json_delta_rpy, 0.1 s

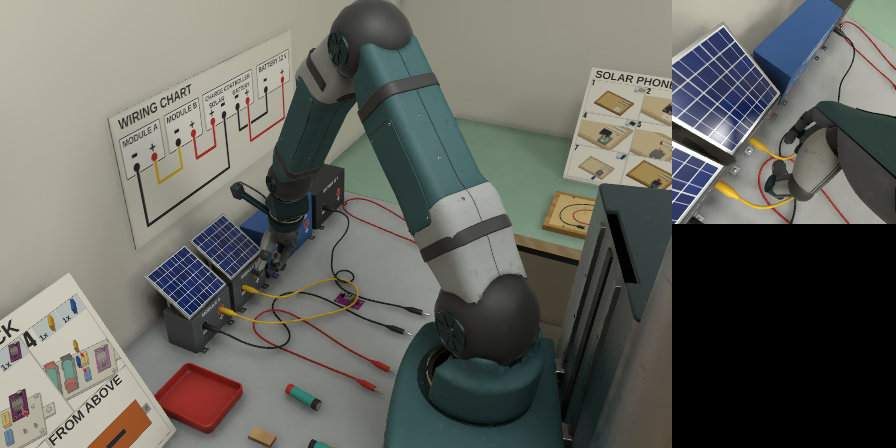R 448 -331 84, 33 43 -84, -16 -85 -50, 16, tips 16 26 107, 17 70 108, 6 44 69. Base. Camera 110 553 811, 18 -82 -54, -98 -22 0

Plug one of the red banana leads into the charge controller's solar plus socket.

{"arm": {"position": {"x": -14.7, "y": 4.9, "z": 7.6}, "rotation": {"roll": 0.9, "pitch": 2.8, "yaw": 8.9}, "grip": 0.15}}
